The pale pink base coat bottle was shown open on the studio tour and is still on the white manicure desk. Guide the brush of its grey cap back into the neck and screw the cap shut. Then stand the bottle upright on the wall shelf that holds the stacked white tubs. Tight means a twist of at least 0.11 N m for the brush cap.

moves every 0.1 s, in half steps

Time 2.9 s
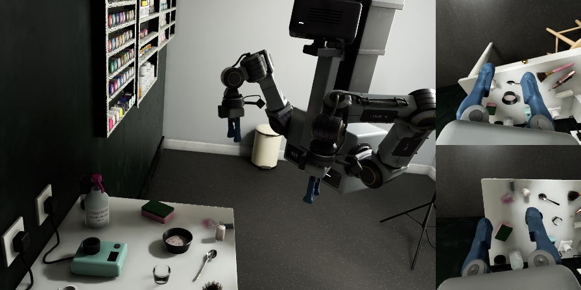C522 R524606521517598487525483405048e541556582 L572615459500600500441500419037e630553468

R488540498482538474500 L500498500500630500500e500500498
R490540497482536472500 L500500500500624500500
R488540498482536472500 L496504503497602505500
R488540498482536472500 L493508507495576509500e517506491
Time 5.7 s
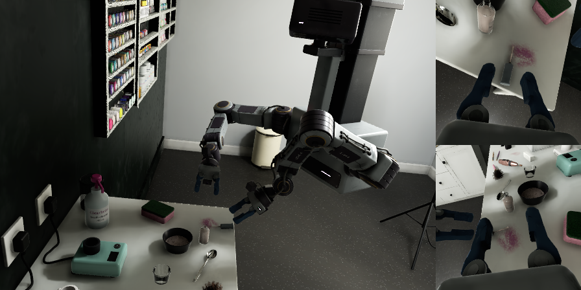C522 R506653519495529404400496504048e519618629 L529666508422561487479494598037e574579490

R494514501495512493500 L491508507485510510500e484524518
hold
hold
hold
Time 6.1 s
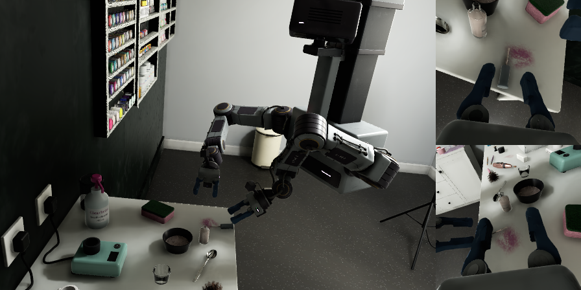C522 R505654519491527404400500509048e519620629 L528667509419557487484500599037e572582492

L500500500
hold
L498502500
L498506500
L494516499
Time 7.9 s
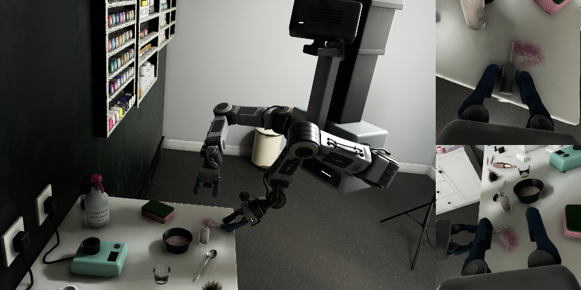C522 R505654519491527404400500509048e519620629 L525677508419558487483500599023e570589493

hold
hold
hold
hold
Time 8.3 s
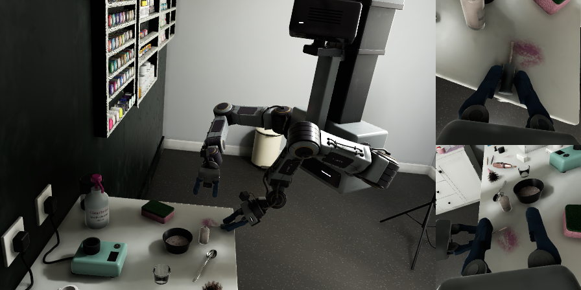C522 R505654519491527404400500509048e519620629 L525677508419558487483500599017e570589493

hold
hold
L500480500502500502500e506488489
L500456500506496501500e514470482
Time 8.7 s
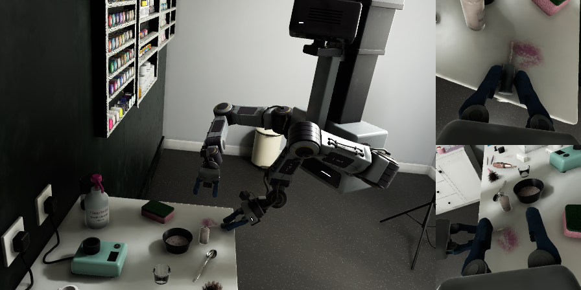C522 R505655519491527404400500509048e519620629 L525675508419557487483499599017e570589493

L500422500517488504500e528444468
L500398500529480504500
L498386500535474507500
L498388500539472506500
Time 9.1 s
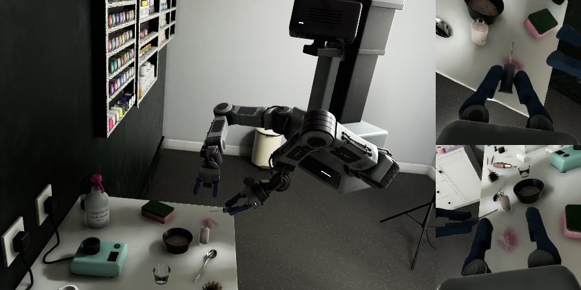C522 R505654519491527404400500509048e519620629 L525658508419558487472483595017e576578487

L498410500540472508500
L500436500544468508500e530472471
L500466500564454511500
L500486500587438516500
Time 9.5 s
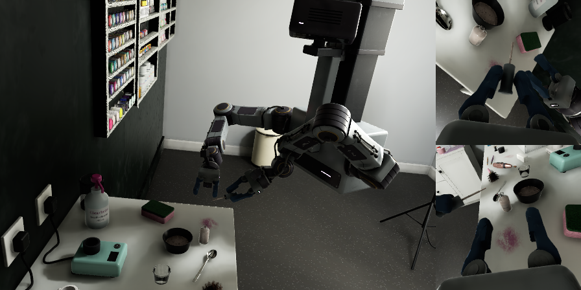C522 R505655519491527404400500509048e519620629 L525648508419557487455454576017e582571482

L500496500606426517500
L500500500612422518500e492528473
L500500500614420518500
L500502500614420518500
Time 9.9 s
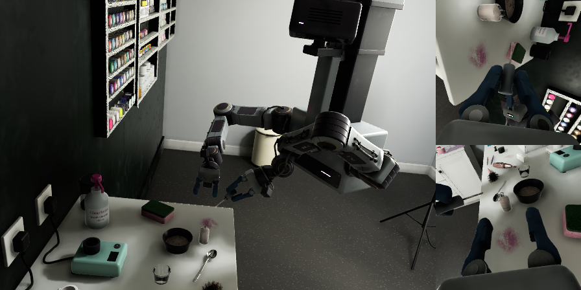C522 R505654519491527404400500509048e519620629 L525648508419557487441419507017e581575477

L500502500612418518500e491528477
R502500498 L500500498610422518500
R503502492500504500500 L497500494591438513500
R506506483500510500500 L496498484570458506500
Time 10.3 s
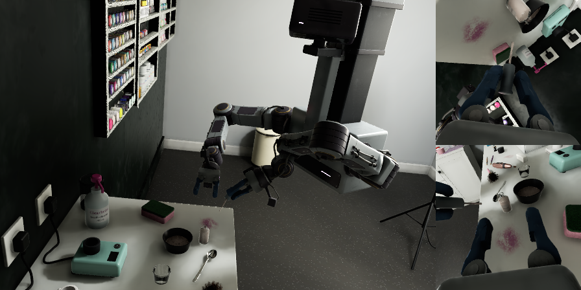C522 R506655518490527404401500510048e519620628 L525648508419558488461432438017e580580473

R510510468500520500500 L496498470554476498500
R515514453500528500500 L495496452549486493500
R518516441500536500500 L492494432547490491500
R521520436500540500500 L490492417547492491500
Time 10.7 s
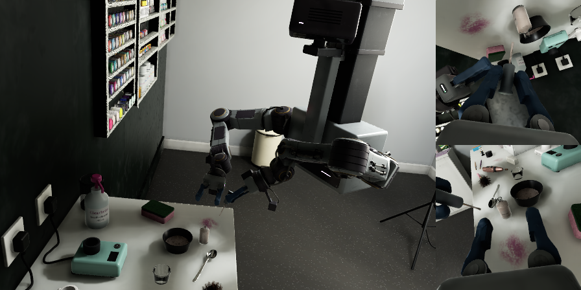C522 R508657510474527407404500526048e517624622 L524647499423563497466455418017e588584458

R521520434500542500500e491564410 L488490407547492489500e606552398
R523522434500542500500 L488490405547492489500
R521522436500540500500 L490492415547490487500
R520526445500538498500 L492494430544490485500
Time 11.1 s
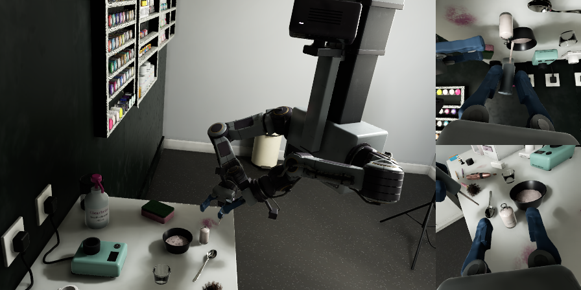C522 R511661499453527416412500548048e516635605 L522646484427568511469482407017e605592443

R515530463500526500500 L495494452538490486500
R509532480500516500500 L497496468529492488500
R503524493 L498498484517496493500
hold
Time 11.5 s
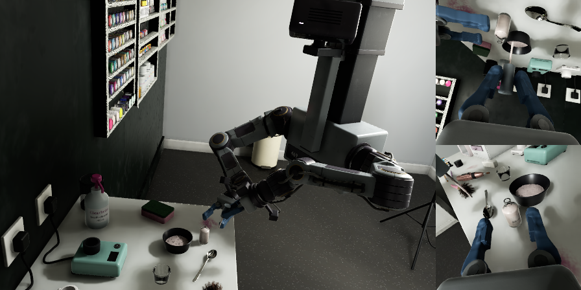C522 R513665495446527420417500556048e518641595 L521645479431570519472499404017e610594441

hold
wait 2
R495504495500500500494 L495502505
R490508487 L490502512
R480514477 L479504521
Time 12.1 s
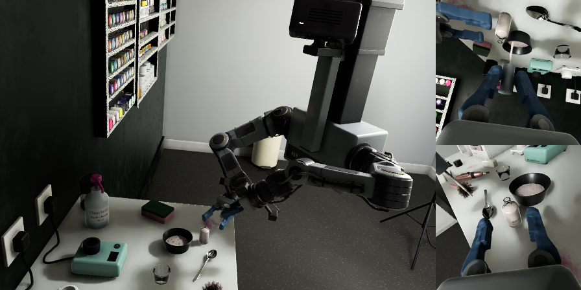C522 R512666494446527420417500556046e518642594 L520645479431570520472499404017e609594441

R475520467 L468506529
R470524462 L460508534
R472526462 L460508534
R477522469 L468506529
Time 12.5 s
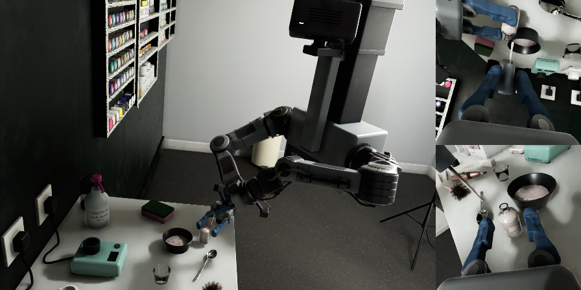C522 R508670488445527420418500557042e519643590 L514647484431570520472499404017e602594444

R482516476 L479504521502498500500
L488502512
hold
L498500500500500500500
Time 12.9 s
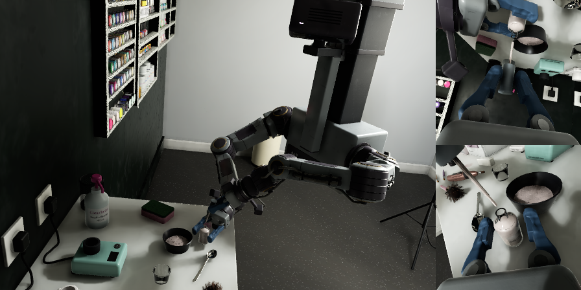C522 R505672485446527420417500556042e520643587 L511647487431570520473500404017e598594446

R500500500500500500460
R500500500500500500460
R500500500500500500460
R500500500500500500463
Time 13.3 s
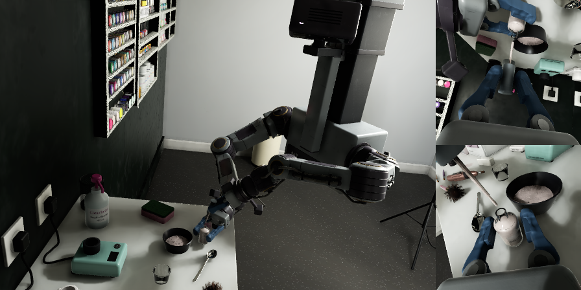C522 R506672485446527420417500556029e520643587 L511647487431570520473500404017e598594446

hold
hold
hold
hold
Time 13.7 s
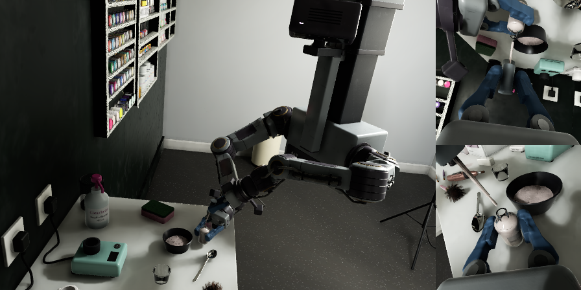C522 R506672485446527420417500556024e520643587 L511647487431570520473500404017e598594446

hold
hold
L502500502498500500500
L502502502498500502500
L500508502
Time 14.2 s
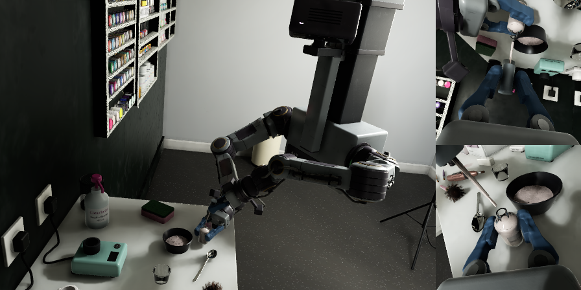C522 R505672485446527420417500556024e520643587 L512647487431570519472499404017e598593446

L498512500
L496518501
L494522501
L494532501
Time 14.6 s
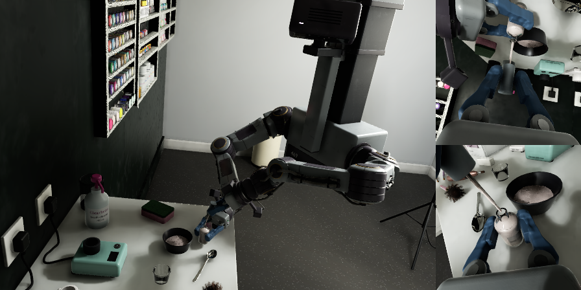C522 R506672485446527420417500556024e520643587 L511650487431569519473499404017e597595446

L492540503e486528502
L494548503
L494548503
L496540501
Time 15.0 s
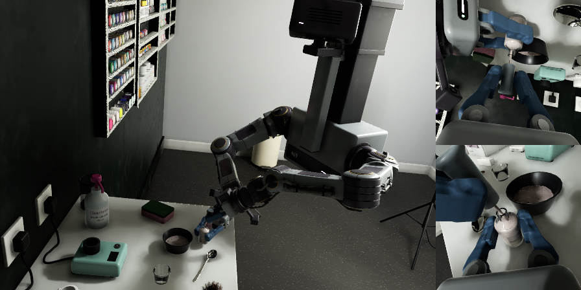C522 R505672485446527420417500556024e520643587 L510657488431570519473499404017e595600447

L496530501
L494518501
L492510501498500498500
L490506503497500494500
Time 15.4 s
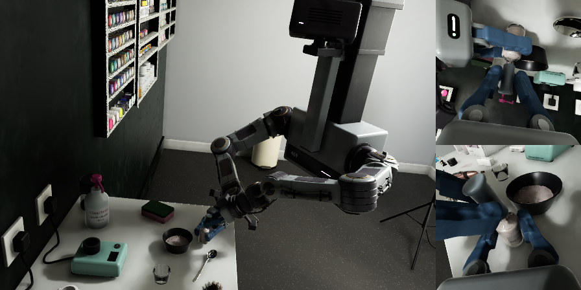C522 R505672485446527420418500557024e520643587 L509661488431569519473499404017e594602447

L490506503496500486500
L492506503495500479500
L496508503492500471500
L500502500492500473500
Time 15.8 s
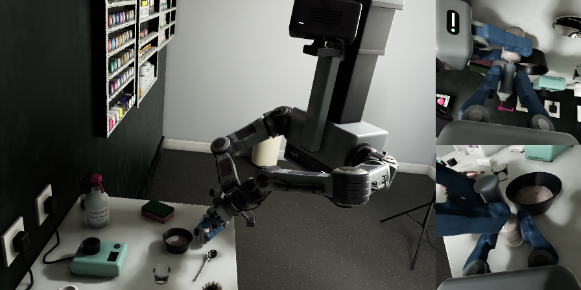C522 R505672485445527421418500557024e520643587 L508662488439577517472499404017e590599451

L502502500493498479500
hold
hold
L502502500
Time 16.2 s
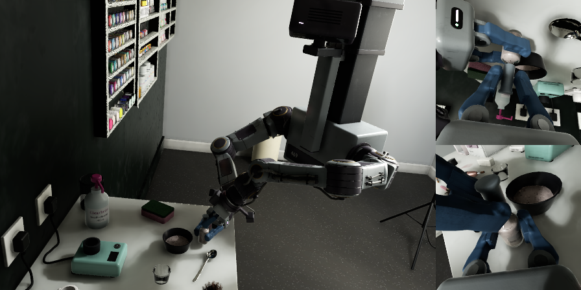C522 R505672485446527420417501556024e520643587 L508662488445582514473499404017e587596454

hold
hold
L500502500498500498513
hold
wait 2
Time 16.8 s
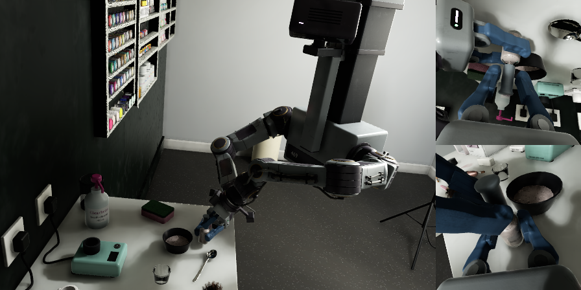C522 R506672485446527420417500556024e520643587 L508662488446583514473498404024e586596455

L500500500500500500500
hold
hold
L500500500499500496500
L500498500498500488500
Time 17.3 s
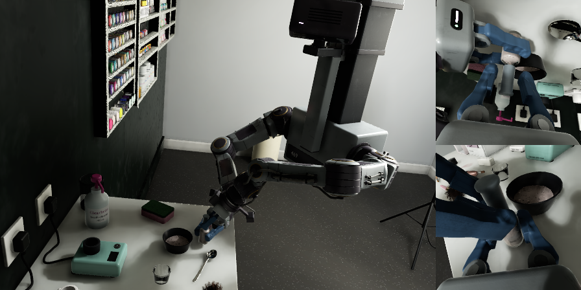C522 R506672485446527420417500556024e520643587 L508662488447584514473498404030e586596455

L498498500495502479500
L498498500491502469500
L498498500489500463500
R500500500 L498498500488500459500
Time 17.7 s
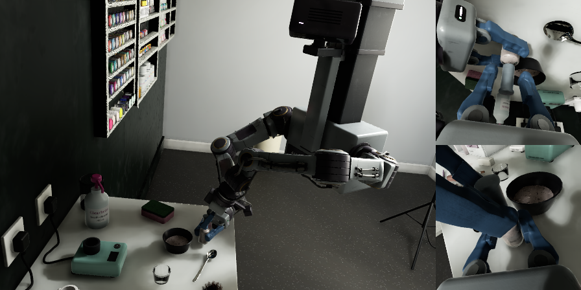C522 R505672485446527420417500556024e520643587 L508662488463592510472499404030e581593462

L500498500488500457500
L500496500490500457500
L500498498490500457500
L500496500490500461500
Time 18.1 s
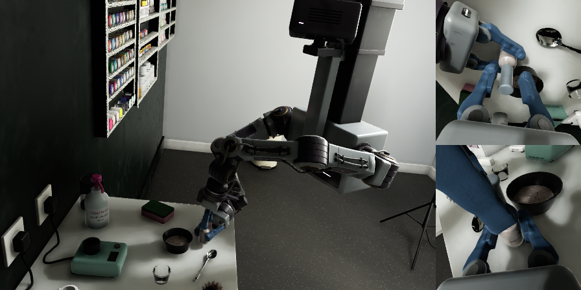C522 R506672485446527420417500556024e520643587 L508662487488599504472500404030e572592479

L496494503492500471500
L497490505493500481500
L497492505494500489500
L500498502
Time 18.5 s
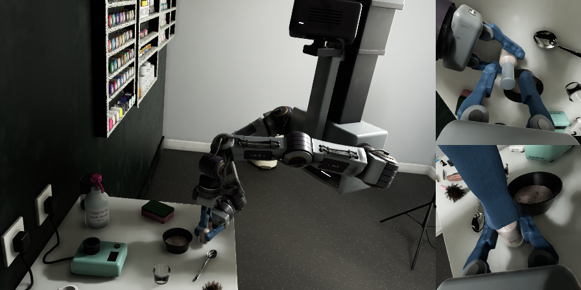C522 R506672485446527420417500556024e520643587 L507661488499600500472500404030e567598496

hold
L500502500500500500483
hold
L500500500
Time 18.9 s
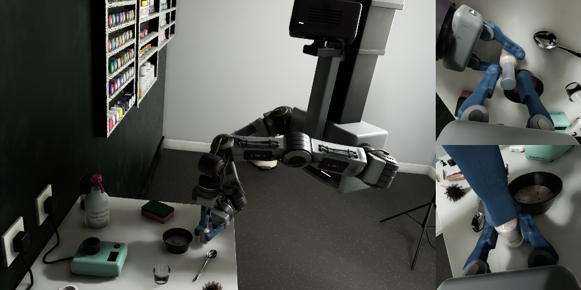C522 R506672485446527420417500556024e520643587 L507661488500600500472500404019e567599497

hold
hold
hold
L500500500500500500494
hold
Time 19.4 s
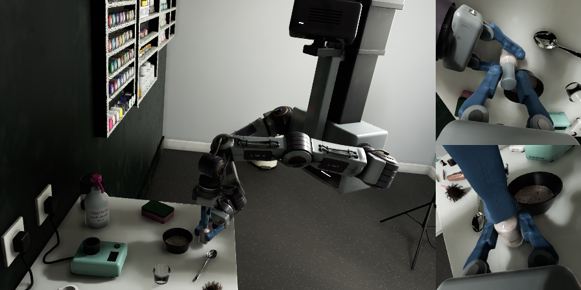C522 R506672485446527420417500556024e520643587 L507661488500600500472500404017e567599497

hold
hold
hold
L500500500500546500500e506476487
L500500500500594500500
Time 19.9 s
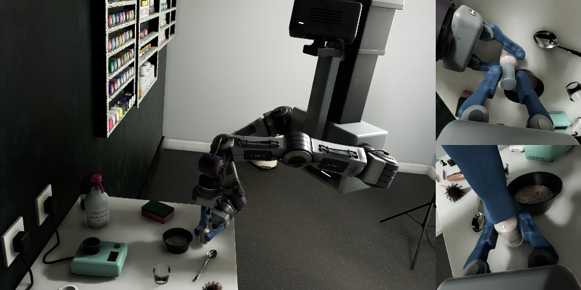C522 R506672485446527420417500556024e520643587 L507661488500600500467500406017e567598496

L500500498500628500500
L500500498500638500500
L500500500500640500500
L502500500498640500500
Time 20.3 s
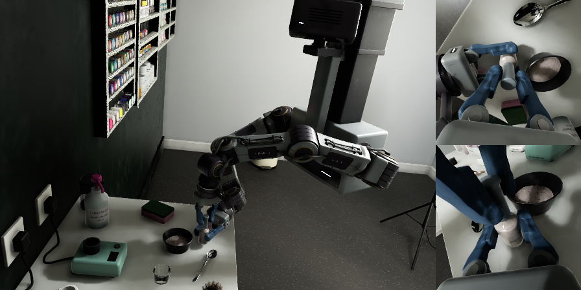C522 R505672485446527420417500556024e520643587 L507661488500600500410500456017e569591493

L502500500498640500500
L500500500498640500500
L500500498500640500500
L500500498500640500500
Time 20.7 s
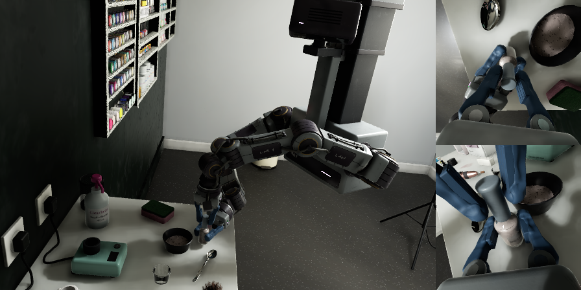C522 R505672485446527420417500556024e520643587 L507661488500600500407500537017e570587494

L500500498500640500500
L500500500498632500500
L500500500498594500500
L500500500498550500500
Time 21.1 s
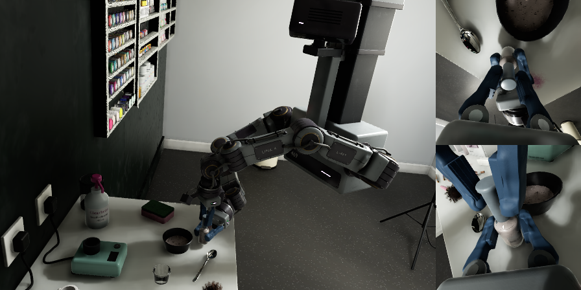C522 R505672485446527420417501556024e520643587 L508661488500600500459500591017e570586495

hold
hold
hold
L498500500500500500512
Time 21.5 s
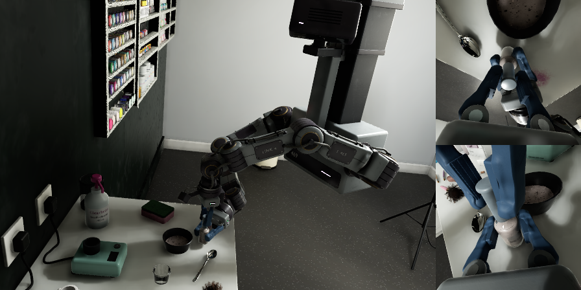C522 R505672485446526420417501556024e520643587 L508661488500600500465500594017e570586495

hold
hold
L500500500
L500500500500492500500
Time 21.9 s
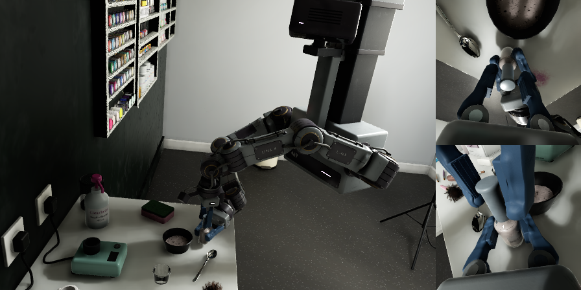C522 R506672485446527420417500556024e520643587 L507661488500600500466500594029e570587495

L500500498500454500500
L500500500500412500500
L500500500500380500500
L500500500500366500500
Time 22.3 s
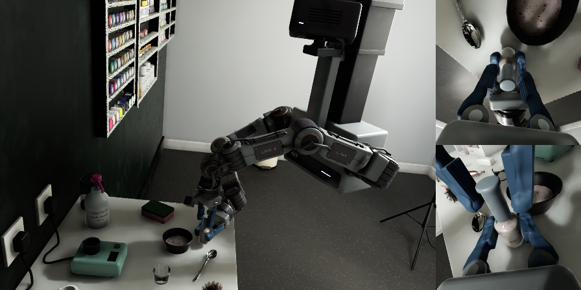C522 R506672485446527420417500556024e520643587 L507661488500600500431500572029e570587494

L500500500500364500500
L500500500500364500500
L500500500500364500500
L500500500500364498500e492522501
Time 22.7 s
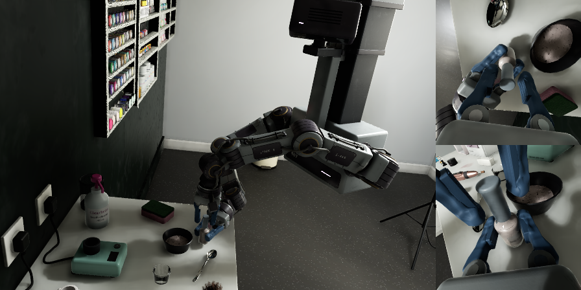C522 R506672485446527420417500556024e520643587 L507661488499600500400499500029e570588493

L500500500500364498500
L502500502500364500500
L502500502500364500500e491530507
L502500500500364500500
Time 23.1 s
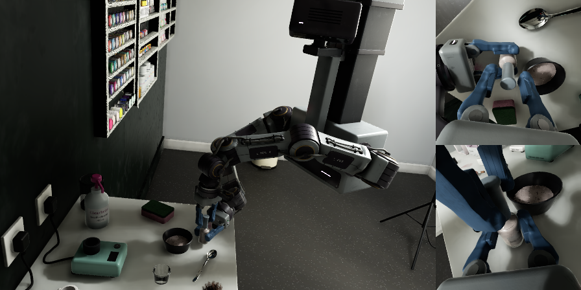C522 R506672485446527420417500556024e520643587 L507661488499600500431499427029e569591493

L500500500502364498500e490534514
L502502500500364498500e493520509
L500502500500364500500e497510505
L500500500500364500500e500500500
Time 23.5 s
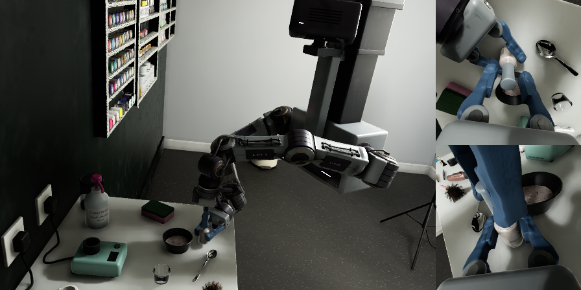C522 R506672485446527420417500556024e520643587 L507661488500600500505500400029e568596495

L500500500500364500500e500500500
L500500500500364500500e500498500
L500500500500364500500e500500500
L500500500500364500500e500500500
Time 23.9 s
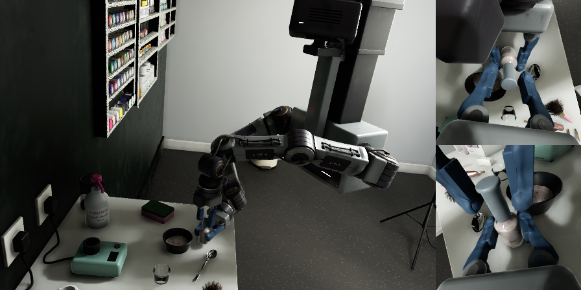C522 R506672485446527420417500556024e520643587 L507661488500600500576500435029e568596495

L500500500500364500500e500500500
L500500500500364500500e500500500
L500500500500362500500e499498496
L500500500500362500500e500500498
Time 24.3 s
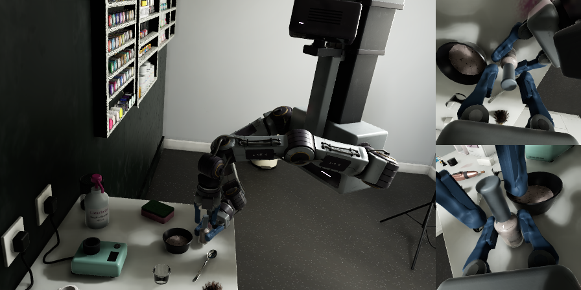C522 R506672485446527420417500556024e520643587 L507661488500600500600500499029e568596495

L500500500500362500500e500500498
L500500500500364502500e500502500
L500500500500364502500e500502500
L500500500500370500500e500500500
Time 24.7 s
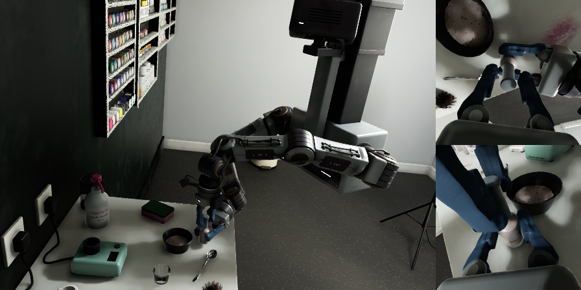C522 R506672485446527420417500556024e520643587 L508661488500600500562500579029e568596495

L500500500500408500500
L500500500500452500500
hold
L500500500500496500483
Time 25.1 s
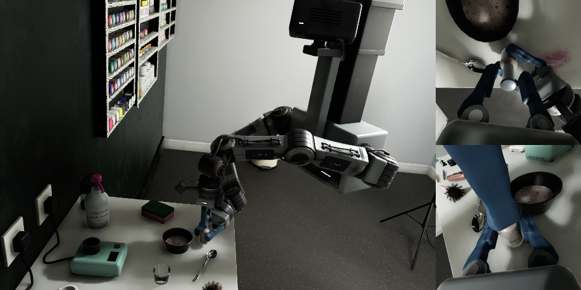C522 R506672485446527420417500556024e520643587 L508661488500600500525500597029e568596495

hold
hold
hold
hold
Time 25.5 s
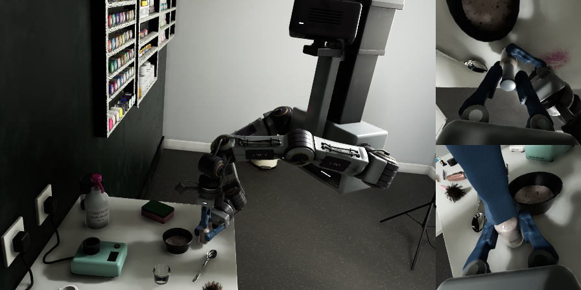C522 R506672485446527420417500556024e520643587 L508661488500600500525500597017e568596495

hold
L500500500500508500494
L500500500500546500500
L500500500500590500500
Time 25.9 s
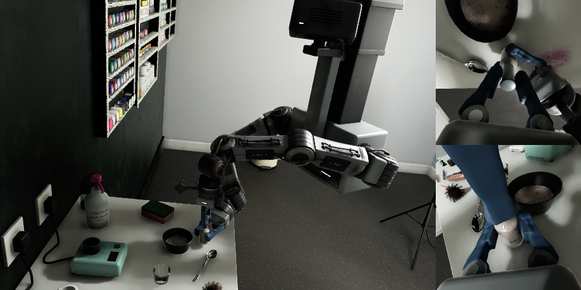C522 R506672485446527420417500556024e520643587 L507661488500600500532500595017e568595495

L500500500500620500500
L500500500500632500500
L500500500500636500500
L500500500500636500500
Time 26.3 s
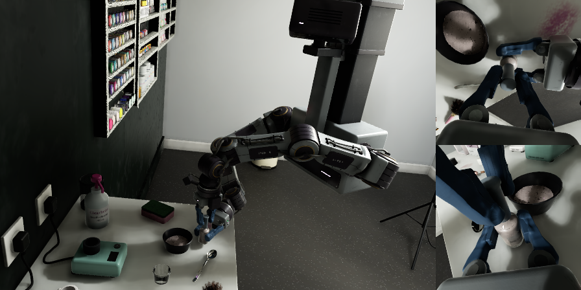C522 R505672485446527420417500556024e520643587 L507661488499600500588500548017e569591493

L500500500500636500500
L500500500500636500500
L500500500498636500500
L500500500498636500500
